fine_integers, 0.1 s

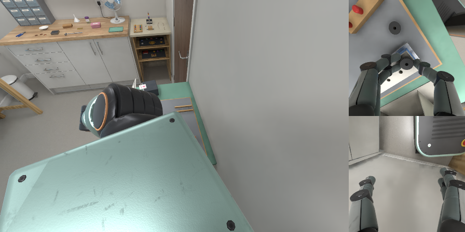R 184 -266 628, 3 -4 -100, 2 100 -4, 126, tips 0 -75 146, 12 74 147, -12 74 147. L 227 359 937, 0 0 -100, -85 -52 0, 24, tips 0 21 145, 12 -20 146, -12 -19 146. Base. Head 65 54. Camera 82 67 1682, 25 53 -81, 90 -43 0
18384,-26565,62752,312,31084,-564,12610,0,-7490,14558,1152,7365,14673,-1151,7365,14673,22709,35929,93711,27388,-15353,-26,2381,0,2132,14523,1151,-2016,14630,-1152,-1902,14558,0,0,0,11292,9426

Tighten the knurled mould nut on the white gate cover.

18384,-26578,62744,312,31090,-558,12610,0,-7487,14560,1151,7360,14675,-1152,7360,14675,22798,35850,93671,30367,-7939,-21,2340,0,2082,14510,1151,-1983,14629,-1152,-1919,14618,5,0,-1,11290,9426
